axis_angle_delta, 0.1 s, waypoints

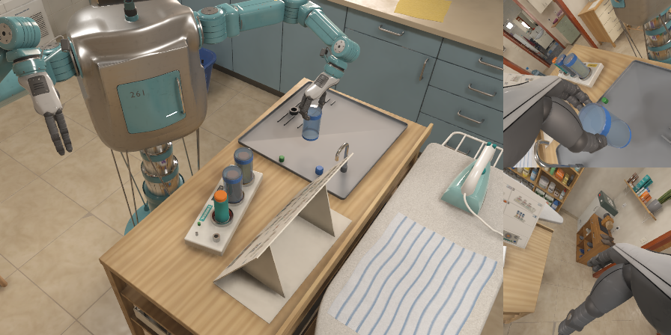R 442 -273 443, 0 0 -100, 100 0 0, 96, tips 15 -12 123, 21 106 124, 4 106 125. L 330 473 159, 0 0 -100, -28 96 0, 50, tips 16 -13 124, 24 -79 125, 6 -78 125. Base. Camera 1342 -221 1142, -63 29 -72, 43 90 0

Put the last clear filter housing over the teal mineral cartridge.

right position: 0.0 0.0 0.0; rotation: -0.61 0.72 -0.32 0.1
left position: 3.3 -3.7 2.4; rotation: 0.00 0.00 1.00 11.5; gripper: 3.6; thumb: 0.2 -2.5 -0.5; index: -0.1 1.3 -0.2; middle: 0.0 1.3 -0.3
base: 0.0 0.0 0.0
